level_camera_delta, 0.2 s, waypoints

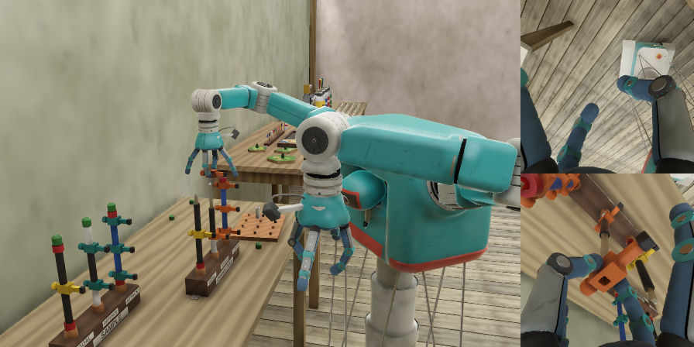R -156 393 1381, 1 100 0, -27 0 -96, 16, tips 0 -15 123, 76 0 122, 0 14 123, -76 0 121. L 91 361 705, 0 100 0, -92 0 40, 30, tips 0 22 123, 96 0 109, 0 -22 123, -96 0 108. Base. Camera 728, -1 28 96, 100 2 0

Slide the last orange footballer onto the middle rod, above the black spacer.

R499518500500500500485t500507497i501500499m500492497r499500500 L499500500500500500501t500500500i500500500m500500500r500500500 B500500500
